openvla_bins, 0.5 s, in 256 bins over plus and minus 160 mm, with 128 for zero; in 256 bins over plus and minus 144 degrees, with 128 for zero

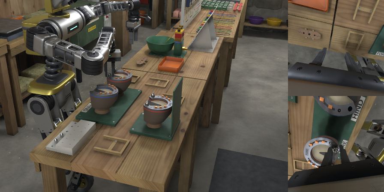R -172 -111 1674, -2 89 45, -98 7 -18, 23. L -61 -331 1991, -2 89 45, -34 42 -85, 60. Base. Camera 1653, 2 -90 -44

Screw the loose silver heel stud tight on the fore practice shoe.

128 128 128 129 86 107 53 128 128 128 128 128 128 138 128 128 128
